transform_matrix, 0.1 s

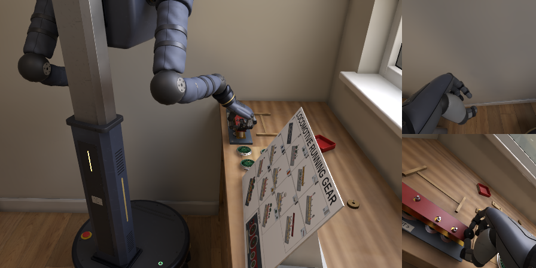R 202 -422 808, 1 0 -100, 38 -92 0, 13, tips 17 28 106, 17 66 108, 7 45 69, -10 41 63, -21 40 57. L 204 317 749, 0 0 -100, -70 -72 0, 10, tips 15 -29 124, 15 -64 126, 6 -44 74, -10 -40 66, -22 -39 59. Base. Camera -894 -719 1418, 80 34 -49, 40 -92 1
right matrix: 0.924 0.381 0.010 0.202 0.381 -0.924 0.001 -0.422 0.010 0.003 -1.000 0.808; gripper: 0.013; thumb: 0.017 0.028 0.106; index: 0.017 0.066 0.108; middle: 0.007 0.045 0.069; ring: -0.010 0.041 0.063; little: -0.021 0.040 0.057
left matrix: 0.716 -0.698 -0.002 0.204 -0.698 -0.716 -0.003 0.317 0.001 0.004 -1.000 0.749; gripper: 0.010; thumb: 0.015 -0.029 0.124; index: 0.015 -0.064 0.126; middle: 0.006 -0.044 0.074; ring: -0.010 -0.040 0.066; little: -0.022 -0.039 0.059
base: 0.000 0.000 0.000

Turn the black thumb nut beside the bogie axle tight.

right matrix: 0.924 0.381 0.010 0.202 0.381 -0.925 0.000 -0.422 0.009 0.003 -1.000 0.808; gripper: 0.014; thumb: 0.011 0.027 0.106; index: 0.025 0.067 0.108; ring: -0.010 0.041 0.062
left index: 0.015 -0.064 0.125; little: -0.021 -0.039 0.059
